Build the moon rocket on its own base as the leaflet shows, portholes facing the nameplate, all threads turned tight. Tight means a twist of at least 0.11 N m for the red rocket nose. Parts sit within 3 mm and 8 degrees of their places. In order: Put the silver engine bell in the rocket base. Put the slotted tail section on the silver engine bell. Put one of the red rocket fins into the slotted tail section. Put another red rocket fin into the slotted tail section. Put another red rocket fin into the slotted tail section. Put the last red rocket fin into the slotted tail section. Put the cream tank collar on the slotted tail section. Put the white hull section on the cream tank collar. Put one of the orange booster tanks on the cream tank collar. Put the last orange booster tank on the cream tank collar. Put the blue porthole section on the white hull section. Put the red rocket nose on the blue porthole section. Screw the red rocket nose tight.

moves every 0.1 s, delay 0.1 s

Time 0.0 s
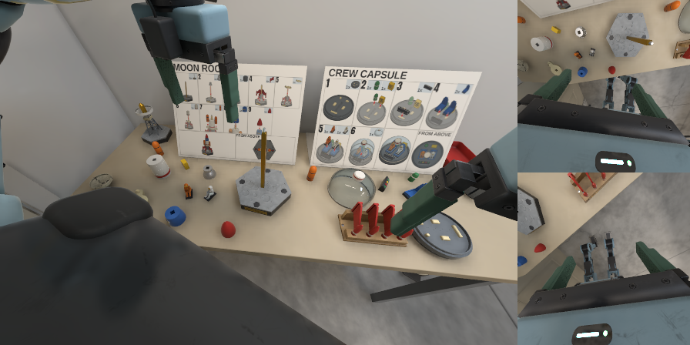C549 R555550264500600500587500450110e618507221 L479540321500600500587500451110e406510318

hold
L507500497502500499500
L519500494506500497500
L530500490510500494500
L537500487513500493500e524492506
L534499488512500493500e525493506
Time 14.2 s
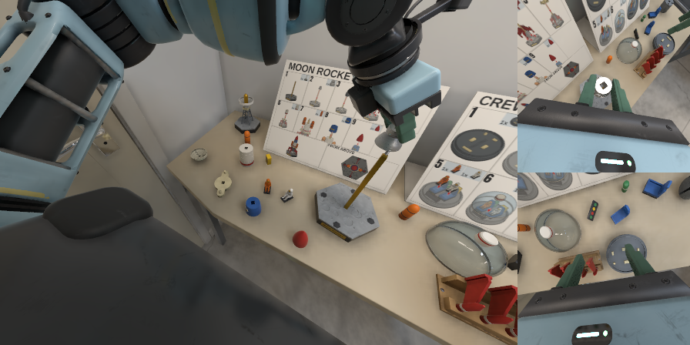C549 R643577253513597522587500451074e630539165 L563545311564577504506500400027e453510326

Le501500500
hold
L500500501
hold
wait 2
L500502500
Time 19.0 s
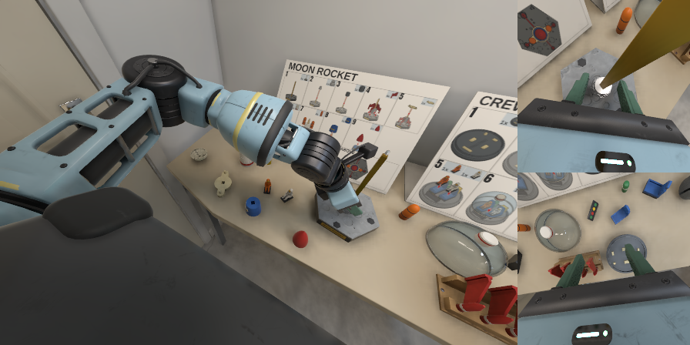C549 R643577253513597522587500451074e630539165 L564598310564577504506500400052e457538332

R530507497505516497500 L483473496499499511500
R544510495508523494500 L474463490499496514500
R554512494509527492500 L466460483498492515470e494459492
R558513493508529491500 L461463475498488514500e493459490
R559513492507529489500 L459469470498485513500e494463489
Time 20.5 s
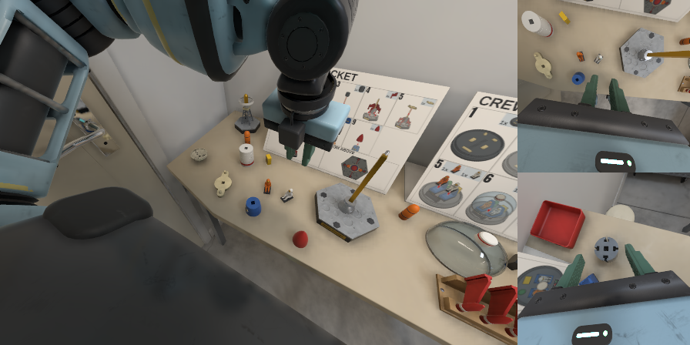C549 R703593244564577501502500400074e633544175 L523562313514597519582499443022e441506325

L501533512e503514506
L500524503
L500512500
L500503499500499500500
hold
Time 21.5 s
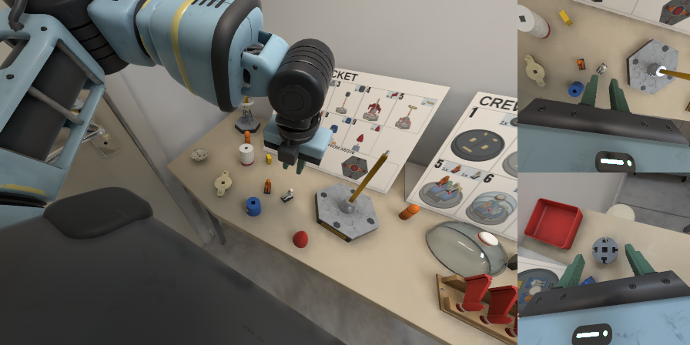C549 R705598243564577502502500400074e633545176 L523576320513597522587500451022e442513328

R510518500
R509515500
R505508500
R501502500
hold
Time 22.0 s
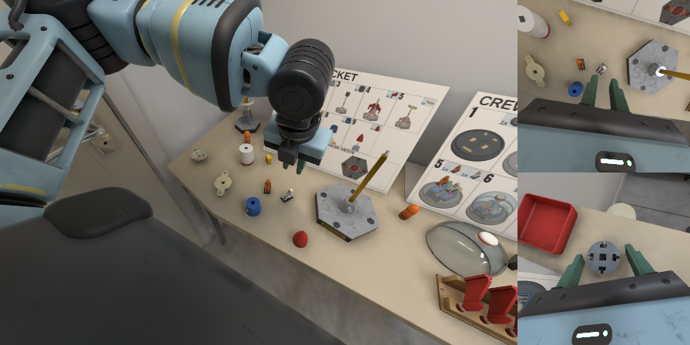C549 R710605243564577502502500400074e633547179 L523576320513597522587500451022e442513328

hold
R500500500499500500472
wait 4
R500500500500500500495
hold
hold
R500486500
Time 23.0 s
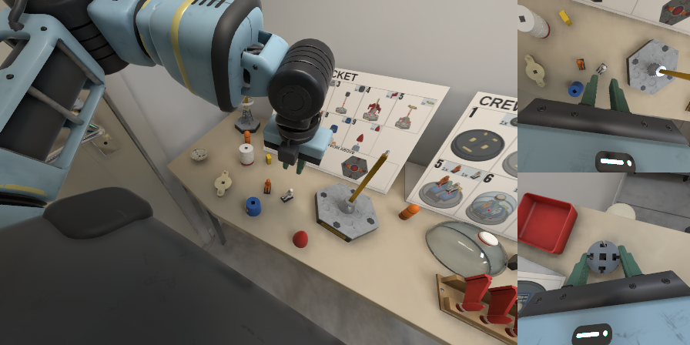C549 R710605243564577501502499400051e633547180 L523576320513597522587500451022e442513328

R498470501
R491457504501498500500
R482452507500496500500
R470457512500493500500
R459466518500490500500e499490489
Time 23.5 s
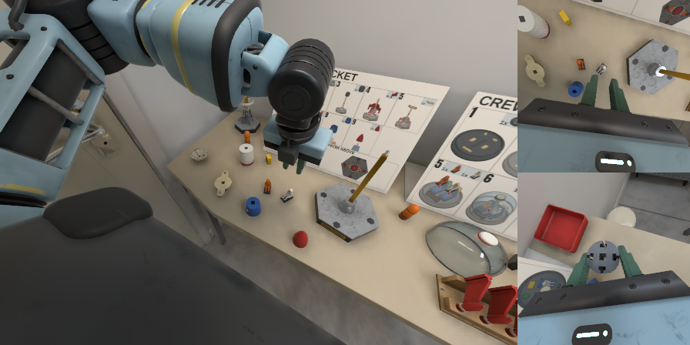C549 R705588245564577503505500400051e633543176 L523576320513597522587500451022e442513328

R452476521500489500500e499491491
R448482523500488500500
R447485523499488500500
R447485523499487500500
R446485524500487501500
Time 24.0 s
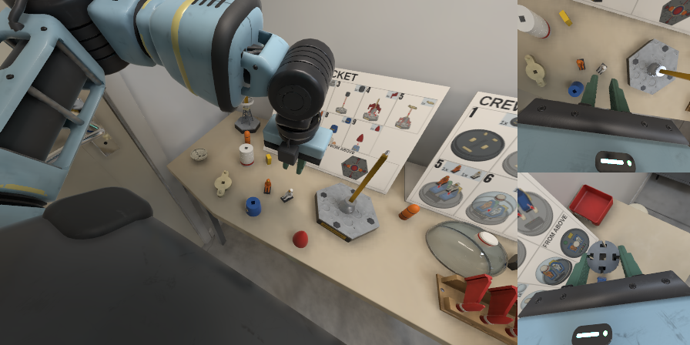C549 R680575256563576517526500403051e632540172 L523576320513597522587500451022e442513328

R446485523500488501500
R446485523500488500500
R445485524500487500500e501490516
R445485524500487501500e501487520
R446485523499487501500
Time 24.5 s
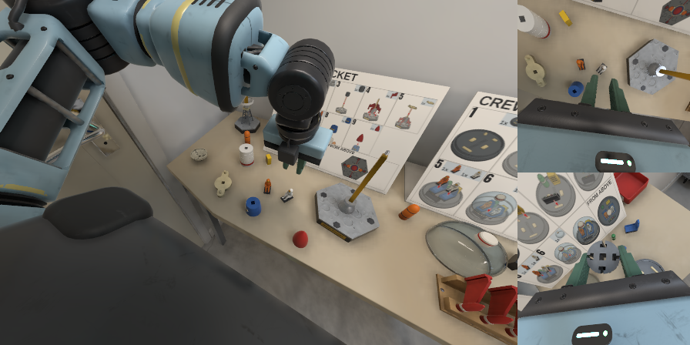C549 R653567268558576530546500411051e633536178 L523576320513597522587500451022e442513328

R446486523500487500500
R446485523500488500500
R446484523500488500500
R446485522500487500500e495483532
R446485522500487500500
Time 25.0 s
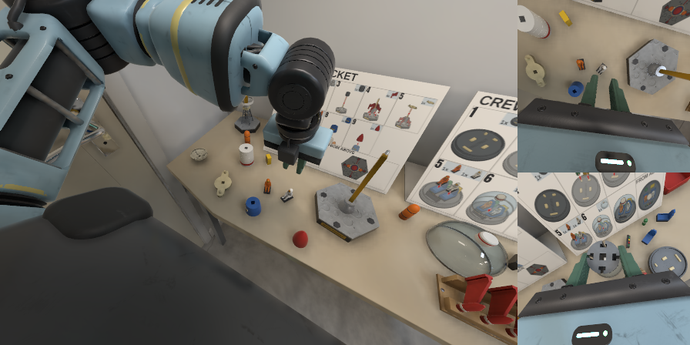C549 R620557282548576543568499426051e632530193 L523576320513597522587500451022e442513328

R446484522500487500500
R446485522500488501500
R447485522500488501500
R451486520500488500500e484483533
R457487517500490500500
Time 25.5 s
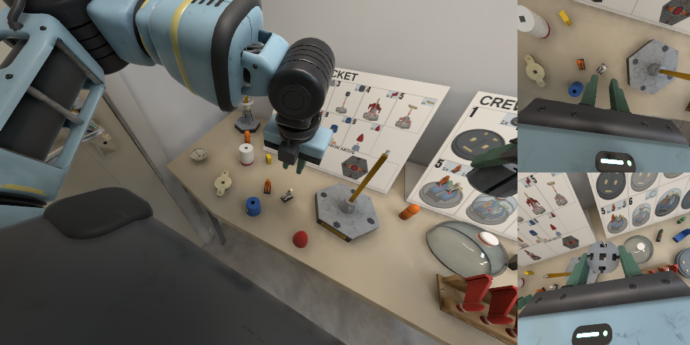C549 R593550293537577552582500442051e626521214 L523576320513597522587500451022e442513328

R467491513500492500500
R478494509500494500500
R489496505
hold
hold
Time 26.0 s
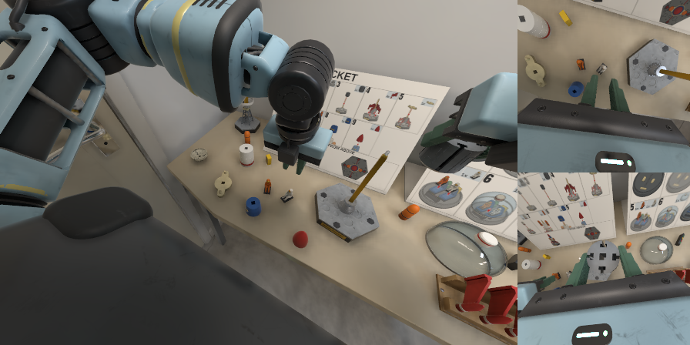C549 R575545301529577557590499456051e620516225 L523577320513597522587500451022e442513328

hold
hold
R492500507
R484501513500499500500
R479501517
R479501519500499500500
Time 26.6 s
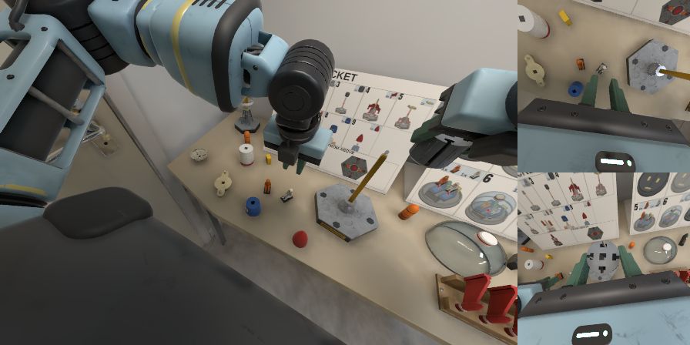C549 R571545304528577557590499456051e617515229 L523577320513597522587500451022e442513328

R482503516
R486504512
R492503506
hold
hold
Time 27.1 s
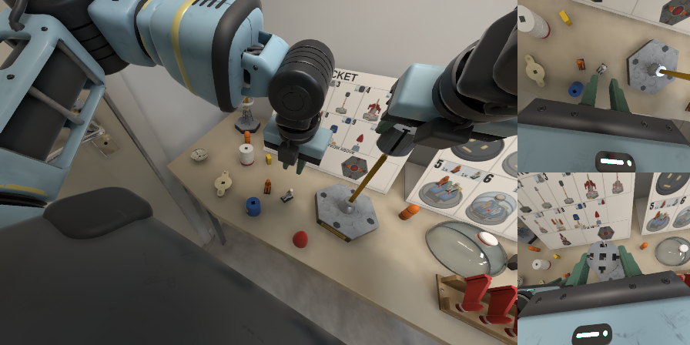C549 R563546311528577558590499457051e611515238 L523577320513597522587500451022e442513328

hold
hold
R500500500
R500502500500499500500
R501504500
R501506500
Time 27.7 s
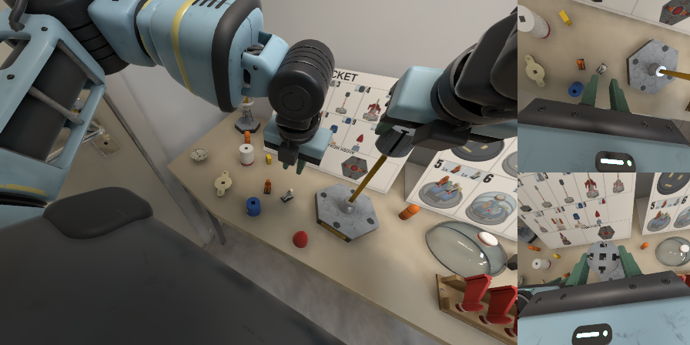C549 R563547312528577558591499458051e611515238 L523577320513597522587500451022e442513328

R500506500
R500505500
R500505500
R500505500
R500505500
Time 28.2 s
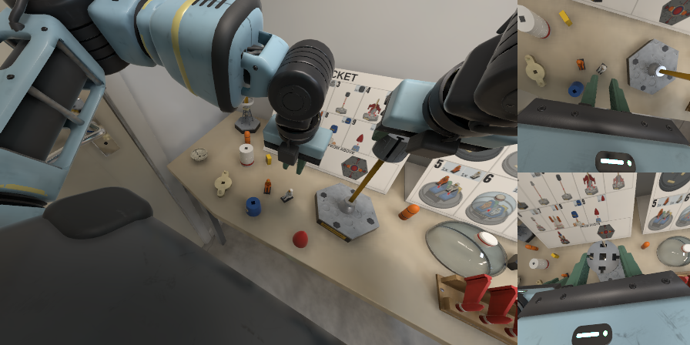C549 R563550312527577558591499458051e612517238 L523577320513597522587500451022e442513328

hold
hold
hold
R500506500
R500517500
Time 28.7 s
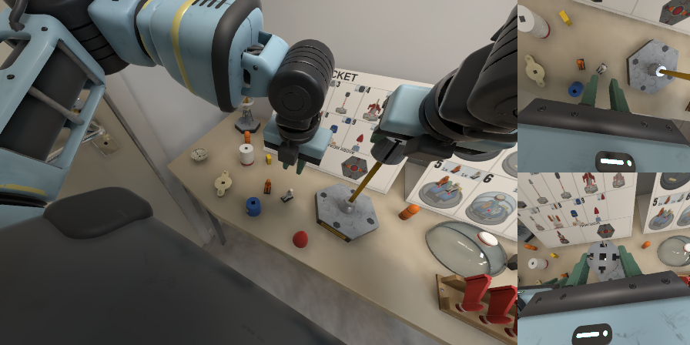C549 R563551312527577558591499458051e612517238 L523577320513597522587500451022e442513328

R500528500
R500534500
R500537500
R500538500
R500538500
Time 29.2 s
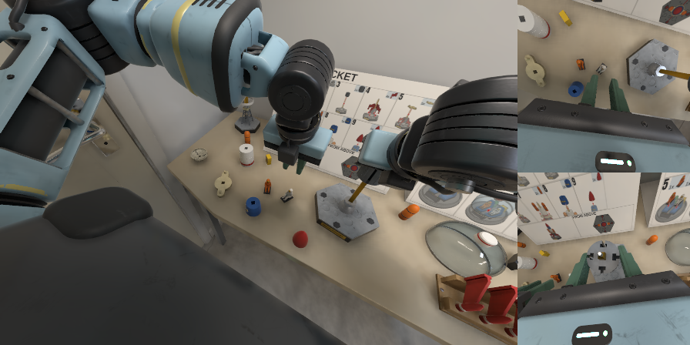C549 R563566312528577558591499458051e613525240 L523577320513597522587500451022e442513328

R500538500
R500535500
R500529500
R500522500
R500514500
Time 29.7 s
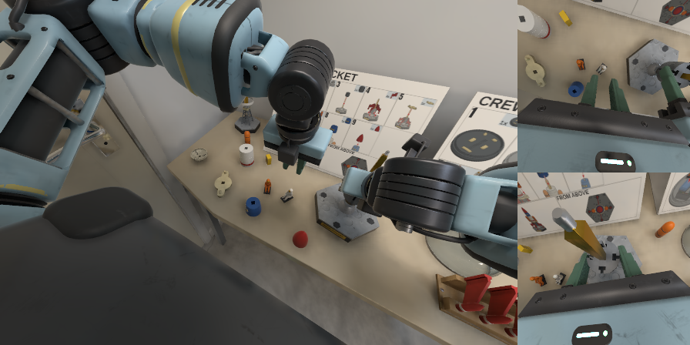C549 R563586312528577558591499458051e614536241 L523577320513597522587500451022e442513328

R500507500
R500503500
hold
R500502500500500500500
hold
hold
R500500500
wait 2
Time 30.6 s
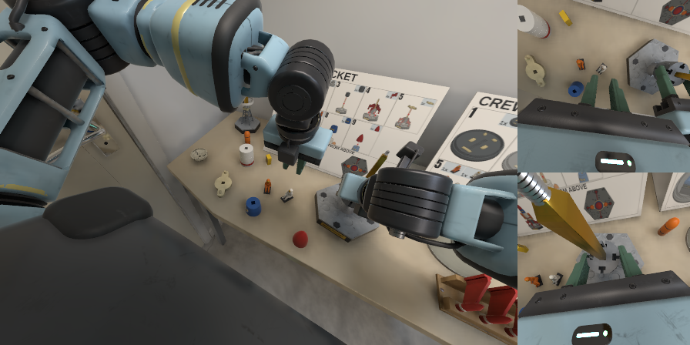C549 R563590311528576558591499458051e614539242 L523577320513597522587500451022e442513328

hold
R500500500500500500519
hold
hold
hold
R500496499498500501500
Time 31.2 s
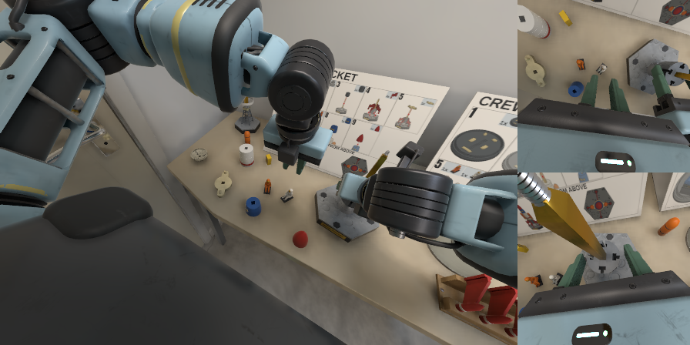C549 R563590311528576558591499458070e614539242 L523577320513597522587500451022e442513328

R498485494492500503500
R497473487486500506500
R499464476481501508500
R504464464480501509460
R511474454482500509460
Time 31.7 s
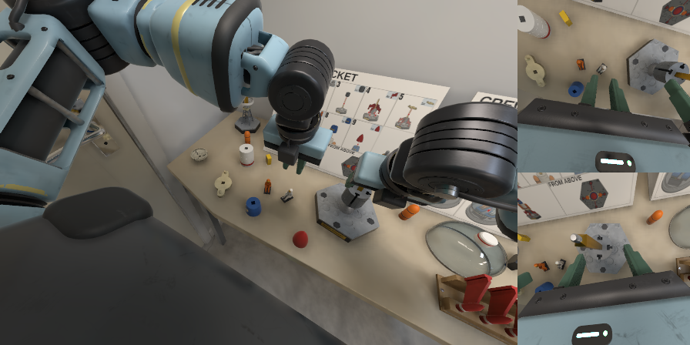C549 R562579305521588542590499457070e615531240 L523577320513597522587500451022e442513328

R518488448486501507460
R523500446491501504468
R526507446494501502500
R529510448495502502500e523508446
R532511452e519507441
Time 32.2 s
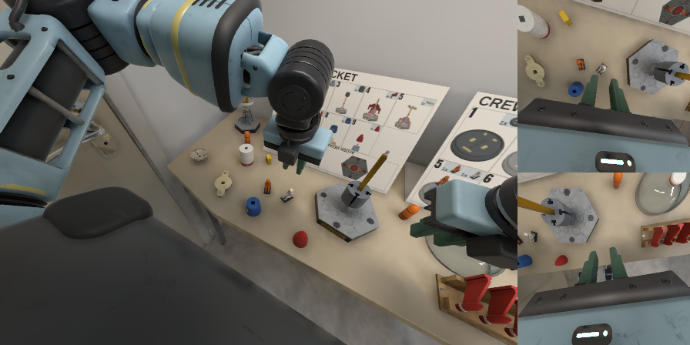C549 R572573278511597522590500457022e626530220 L523577320513597522587500451022e442513328

R536511456498501501500
R541512460498502501500
R546512467
R550511474500502499500
R552511480502502498500
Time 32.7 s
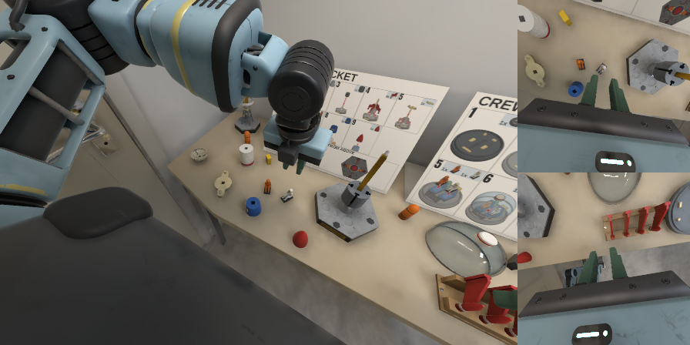C549 R596580254509598518589500454022e633537184 L523577320513597522587500451022e442513328

R552510484
R550509486502501499500
R543510489503502498500
R529512493
R517511498
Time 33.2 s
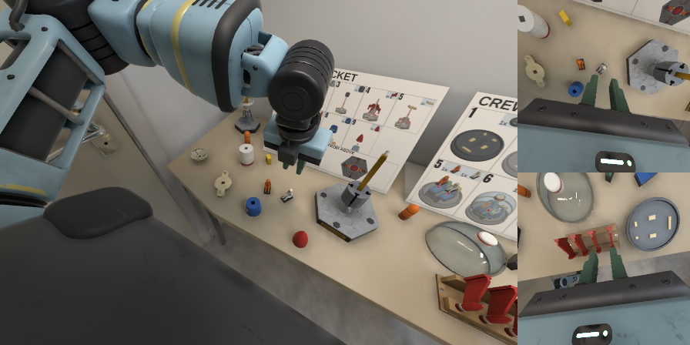C549 R621586246512597522587500451022e628542159 L523577320513597522587500451022e442513328

hold
R502501500
hold
hold
hold
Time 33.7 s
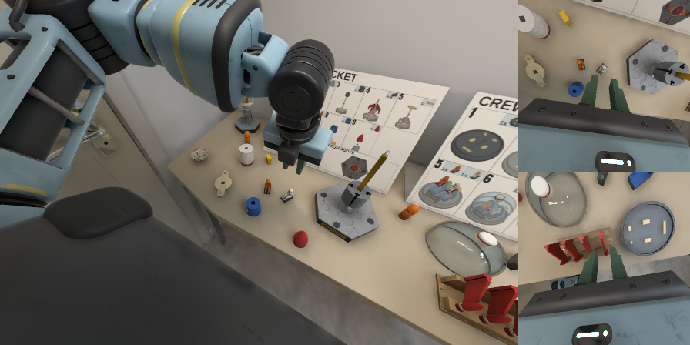C549 R625588245513597522587500451022e628543157 L523577320513597522587500451022e442513328

R502512503
R504524505
R504527505
R503522504501500500500
R501513503
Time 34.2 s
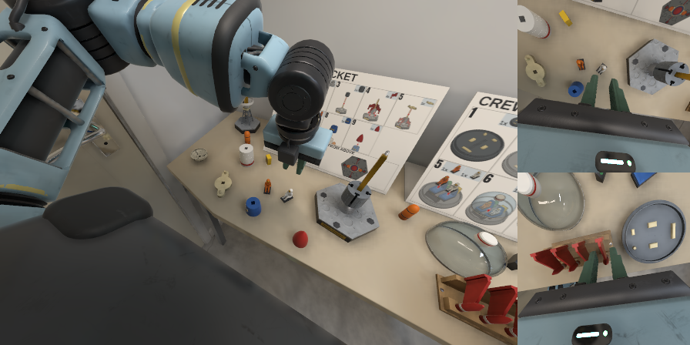C549 R626597247513597522587500451022e628544158 L523577320513597522587500451022e442513328

hold
R500500500
R500500500500500500478
R500500500
hold
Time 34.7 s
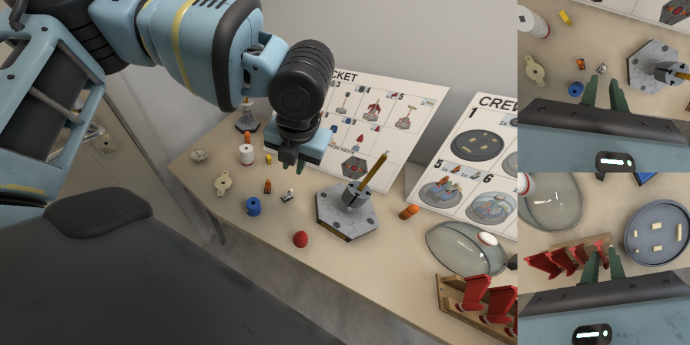C549 R626600247513597523587500451011e628544159 L523577320513597522587500451022e442513328

hold
hold
hold
R500487500 L505495510
R499473502 L511490520
R494463509 L515487527501500500500
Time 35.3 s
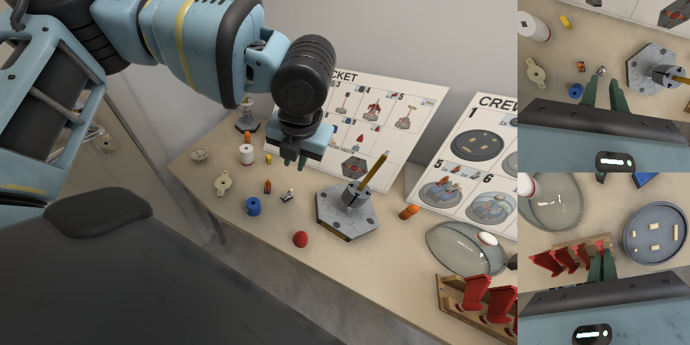C549 R626595248513597523587500451003e628544159 L525575323513597522587500451022e442513328

R489459517e508490524 L516486529e505500500
R484462527 L514488525e509497498
R480467534 L510491518
R479473534 L505495510
R481477530
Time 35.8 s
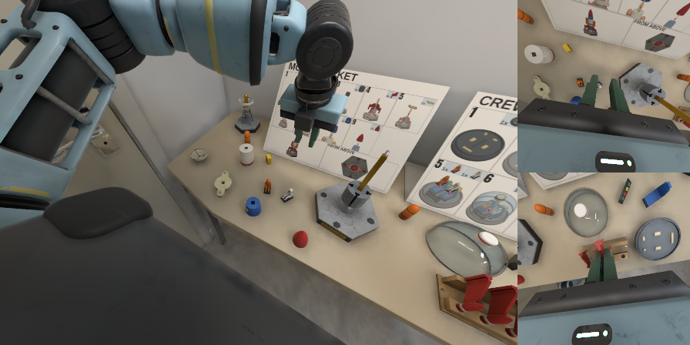C549 R619577259513597523587500451003e632539174 L531569335513597522587500451022e447512327

R486483523
R490488516
R495494508
hold
hold
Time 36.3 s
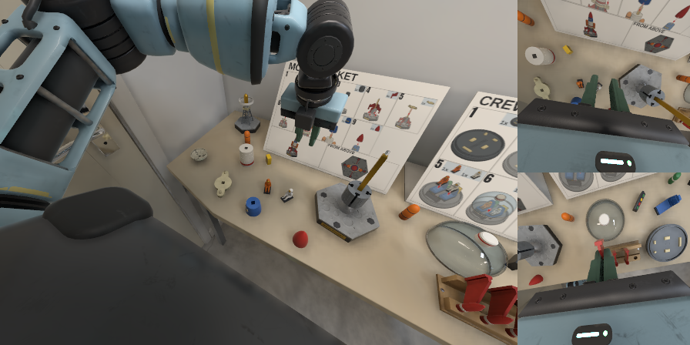C549 R612568270513597523587500451003e633535189 L532569336513597523587500451022e448512327

R500500500 B498502500
B493509500
L499499500 B487517500
B482524500
B480527500
B482525499
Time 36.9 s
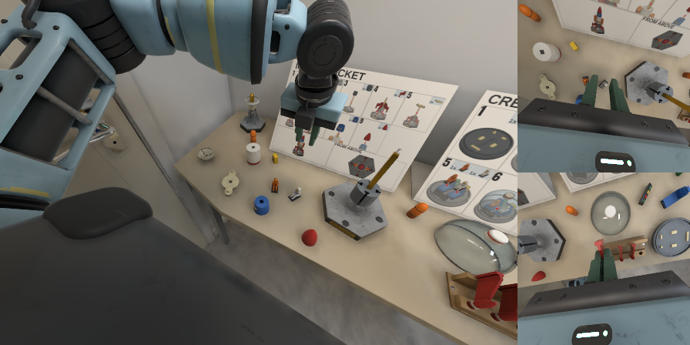C549 R612569270512597523587500451003e633535189 L532568336513597523587500451022e447512327

B486518499
B493509500
hold
hold
hold
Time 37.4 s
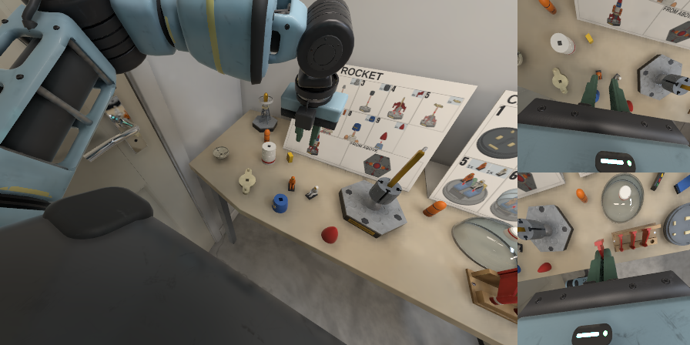C549 R613568270513597523587500451003e634535189 L532568336513597523587500451022e448512328

hold
hold
hold
hold
R499501502500509500500
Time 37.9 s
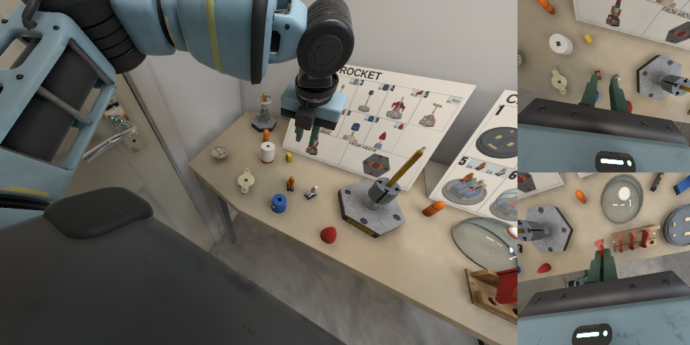C549 R612568270513597523587500451003e633535189 L532568336513597523587500451022e448512327

R498501504500519500500
R497502506500528500500
R497502507500534500500
R497503507500537500500
R496503507500538500500e495492526
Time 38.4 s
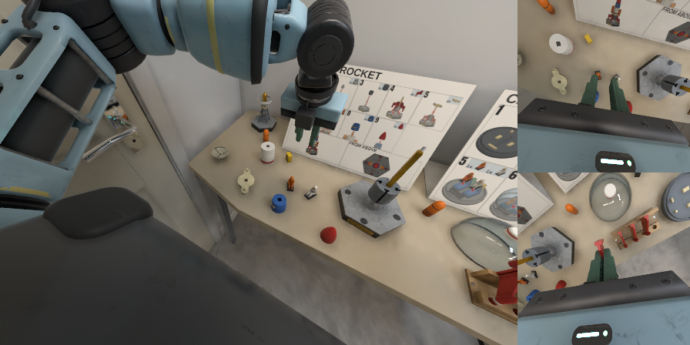C549 R611569272520597516561500421003e633534196 L532568336513597523587500451022e448512327

R496502507500538500500e494488524
R495502507500538500500e493484522
R494503507500538500500e492481520
R494502507501538500500e490480520
R494502507501538500500e490482518
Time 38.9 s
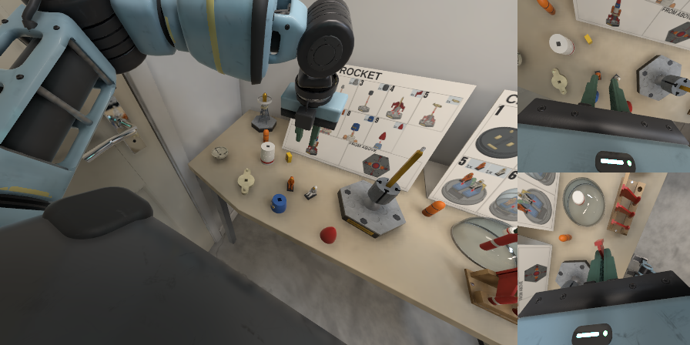C549 R609571276526596498493500400003e629527209 L532568336513597523587500451022e448512327

R494502507500537501500e490483516
R494502507500538501500e490486516
R494502508500538500500e491492516
R493502508500538500500e493497514
R492503508501538500500
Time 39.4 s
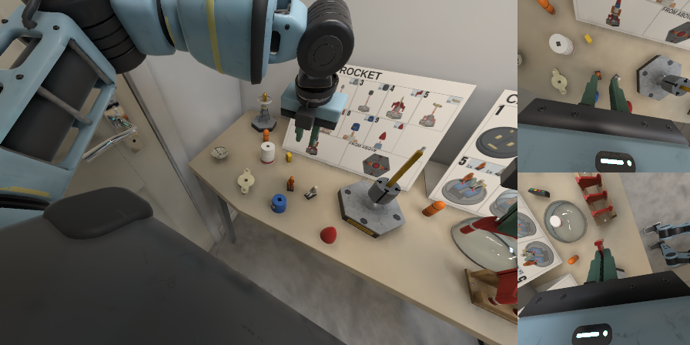C549 R606572280518597481428500430003e624519219 L532568336513597523587500451022e448512327

R492503508501538500500
R493503508500537500500
R493502509500538500500
R492502510500538500500e496498506
R492503510500538500500
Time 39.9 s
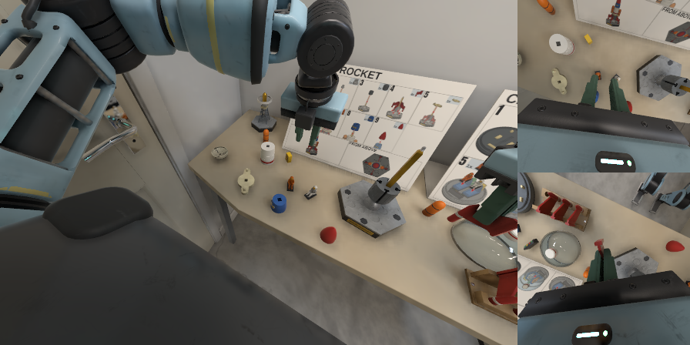C549 R601573285501597474400500496003e621520225 L532568336513597523587500451022e448512327

R492502510500538500500
R493502510500538501500
R493502510500537501500
R493503511500537500500
R493503511500538500500
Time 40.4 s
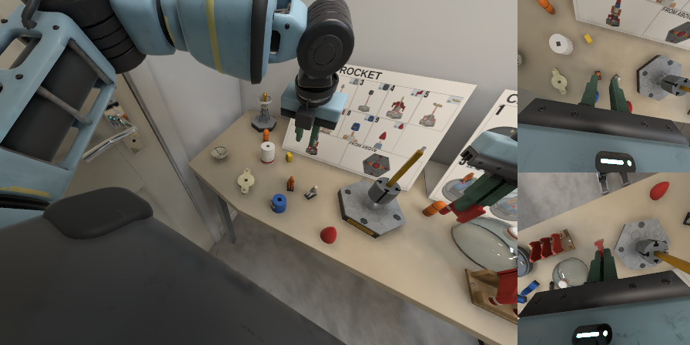C549 R597574291483596480423500563003e621520226 L532568336513597523587500451022e448512327

R493502511500538500500
R494502512500538500500
R494502512500538500500
R495502512500538500500
R495502512501538500500
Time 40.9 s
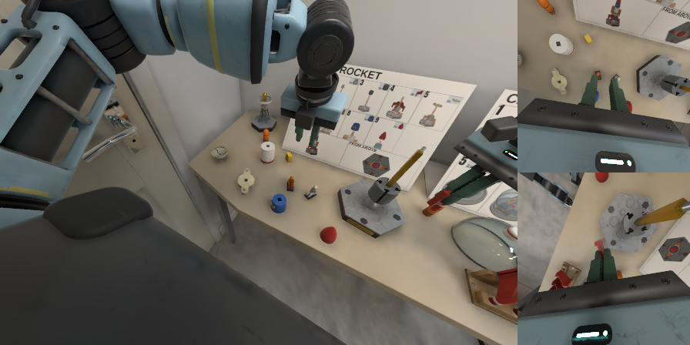C549 R594576297474597495484501599003e622520224 L532568336513597523587500451022e448512327

R495503511500538500500
R496502511500537500500
R496503511500533500500
R493507510500524501500e496493503
R492511509500514500500
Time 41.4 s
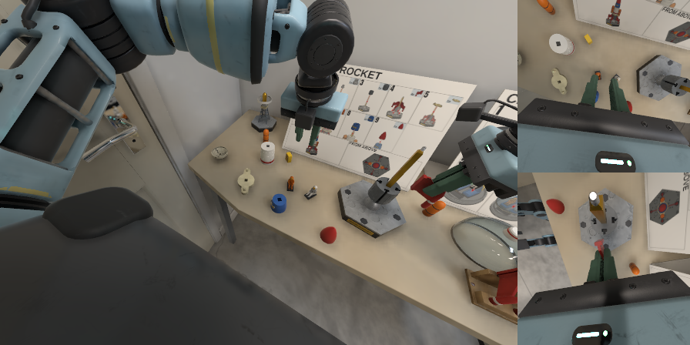C549 R591578303478597513552500586003e622517222 L532568336513597523587500451022e448512327

R495508506500506500500
hold
R500500500
hold
hold
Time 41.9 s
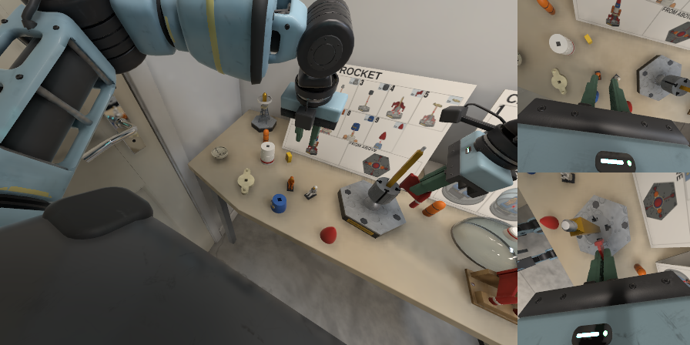C549 R589581306479597516562500578003e620516224 L532568336513597523587500451022e448512327

hold
R500501499
R499502499500501500500
R498503499
R498504499
R499505499
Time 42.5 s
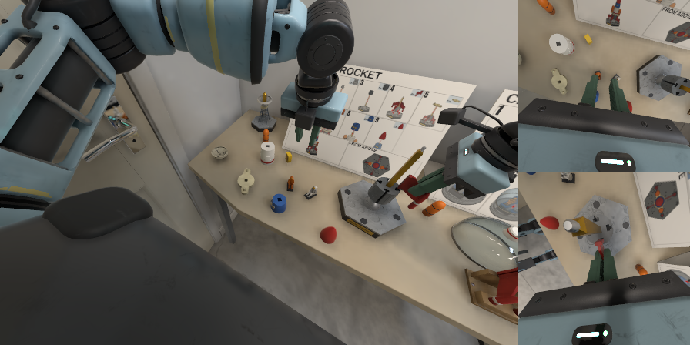C549 R588582306479597516563500578003e620516224 L532568336513597523587500451022e448512327

R500505499
R500504500
R500504500
R500504500
hold
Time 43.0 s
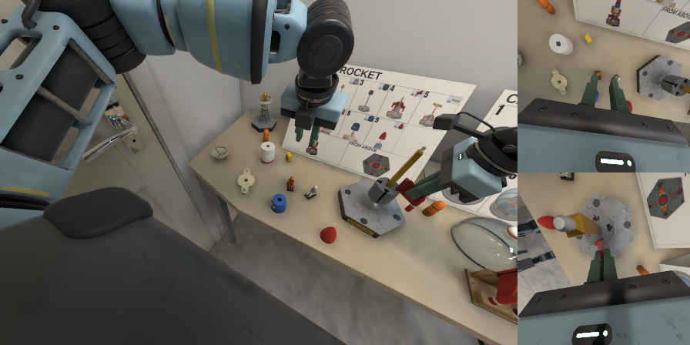C549 R588584305479597516563500578003e621517224 L532568336513597523587500451022e448512327

hold
hold
R500504500
R500513500
R500518500
R500517501
